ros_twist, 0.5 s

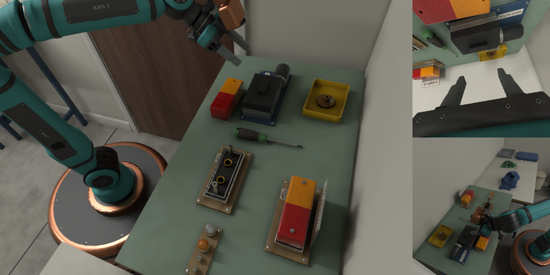R 631 162 192, 74 -19 -65, 24 97 -1, 66. Camera 702 -528 693, -20 60 -78, 98 14 -14

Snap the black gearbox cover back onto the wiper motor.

twist: {linear: {x: -0.001, y: 0.001, z: 0.001}, angular: {x: 0.00, y: 0.00, z: 0.00}}
gripper: {position: 0.066}
